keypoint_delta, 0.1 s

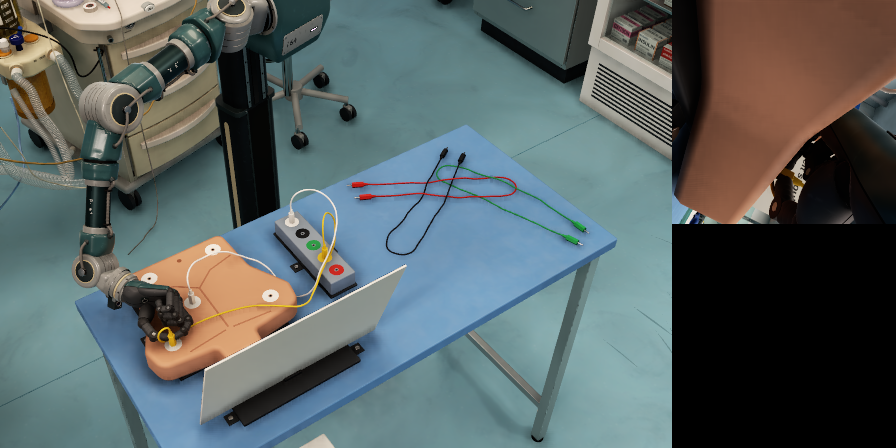R -325 1260 994, 35 21 -91, 93 2 36, 0, tips 16 37 106, 18 58 109, 7 45 62, -10 43 56, -22 42 51. Base. Camera 1340, -1 69 72, 100 1 0

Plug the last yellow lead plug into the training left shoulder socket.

R500503501495501499503501502t506524483i506476482m500500499r500500499l500500500 B500500500
